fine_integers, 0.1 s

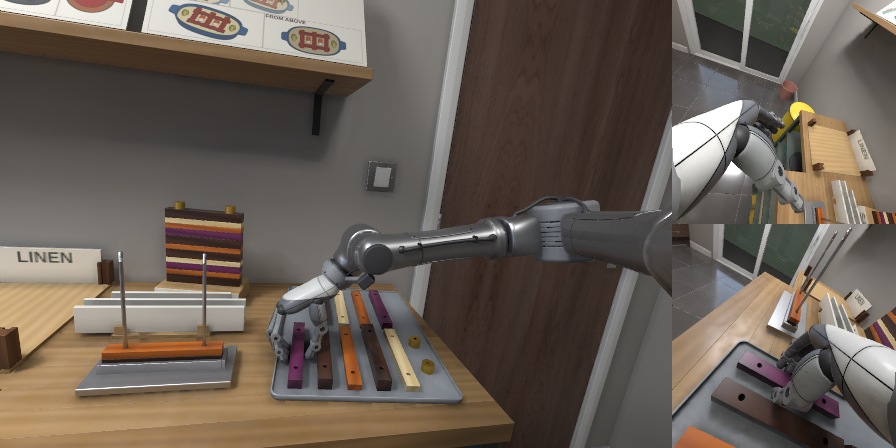R 588 -261 23, -9 8 -99, 67 75 0, 29, tips 15 28 134, 25 73 135, 7 73 135, -11 74 131. L 574 228 371, 64 -49 -59, -36 -87 33, 104, tips 9 10 133, 25 -112 135, 7 -113 135, -11 -113 131. Base. Camera 195 89 386, 66 -72 -21, -72 -69 9
58794,-26108,2336,-10778,-28242,-686,2926,1479,2760,13405,2476,7348,13519,693,7266,13542,-1088,7395,13127,57447,22811,37081,24324,-2763,10713,10370,877,987,13310,2491,-11247,13484,651,-11254,13532,-1136,-11326,13128,0,0,0

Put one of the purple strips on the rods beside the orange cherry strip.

58807,-26130,2325,-10781,-28238,-683,2085,1566,3174,13403,2477,6998,13520,694,6750,13542,-1088,6896,13128,57477,22807,37065,24319,-2763,10723,10370,877,986,13311,2493,-11249,13484,651,-11251,13532,-1136,-11326,13128,0,0,-1
